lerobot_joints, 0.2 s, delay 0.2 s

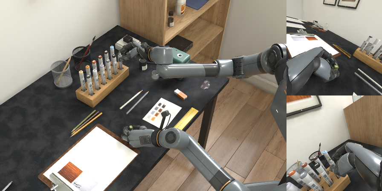R joints 4 42 1 97 -12 -57 129, 625 -554 118, 85 -3 -53, -2 -100 3, 9, tips 16 33 123, 25 59 124, 6 58 124, -14 43 56. L joints 37 4 -59 73 -15 -38 124, 614 -218 22, 23 -79 -57, -96 -27 -1, 13, tips 17 -32 123, 25 -62 125, 6 -61 124, -14 -42 57. Torso joints 541. Camera 663 602 1075, -8 -69 -72, -99 12 0
{"right_j1.pos": 3.7, "right_j2.pos": 42.4, "right_j3.pos": 0.5, "right_j4.pos": 96.5, "right_j5.pos": -11.5, "right_j6.pos": -57.3, "right_j7.pos": 129.4, "right_grip.pos": 9, "right_thumb_x.pos": 16.1, "right_thumb_y.pos": 33.5, "right_thumb_z.pos": 123.4, "right_index_x.pos": 24.6, "right_index_y.pos": 58.9, "right_index_z.pos": 123.8, "right_middle_x.pos": 5.6, "right_middle_y.pos": 58.0, "right_middle_z.pos": 123.7, "right_ring_x.pos": -13.6, "right_ring_y.pos": 43.1, "right_ring_z.pos": 56.3, "left_j1.pos": 37.2, "left_j2.pos": 3.6, "left_j3.pos": -58.7, "left_j4.pos": 72.7, "left_j5.pos": -15.1, "left_j6.pos": -38.4, "left_j7.pos": 123.5, "left_grip.pos": 13, "left_thumb_x.pos": 17.3, "left_thumb_y.pos": -32.1, "left_thumb_z.pos": 123.2, "left_index_x.pos": 24.8, "left_index_y.pos": -61.7, "left_index_z.pos": 125.2, "left_middle_x.pos": 5.6, "left_middle_y.pos": -61.3, "left_middle_z.pos": 124.3, "left_ring_x.pos": -13.5, "left_ring_y.pos": -42.4, "left_ring_z.pos": 56.6, "t1.pos": 541.2}

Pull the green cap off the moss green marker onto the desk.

{"right_j1.pos": 3.5, "right_j2.pos": 41.9, "right_j3.pos": 0.4, "right_j4.pos": 95.9, "right_j5.pos": -12.3, "right_j6.pos": -56.6, "right_j7.pos": 129.8, "right_grip.pos": 11, "right_thumb_x.pos": 16.2, "right_thumb_y.pos": 32.4, "right_thumb_z.pos": 123.4, "right_index_x.pos": 24.6, "right_index_y.pos": 60.0, "right_index_z.pos": 123.8, "right_middle_x.pos": 5.6, "right_middle_y.pos": 59.1, "right_middle_z.pos": 123.8, "right_ring_x.pos": -13.5, "right_ring_y.pos": 43.2, "right_ring_z.pos": 56.2, "left_j1.pos": 37.1, "left_j2.pos": 3.6, "left_j3.pos": -58.7, "left_j4.pos": 72.5, "left_j5.pos": -15.0, "left_j6.pos": -38.2, "left_j7.pos": 123.5, "left_grip.pos": 39, "left_thumb_x.pos": 17.3, "left_thumb_y.pos": -20.8, "left_thumb_z.pos": 123.2, "left_index_x.pos": 25.9, "left_index_y.pos": -72.3, "left_index_z.pos": 125.2, "left_middle_x.pos": 5.6, "left_middle_y.pos": -78.4, "left_middle_z.pos": 123.9, "left_ring_x.pos": -13.5, "left_ring_y.pos": -41.4, "left_ring_z.pos": 61.7, "t1.pos": 541.2}
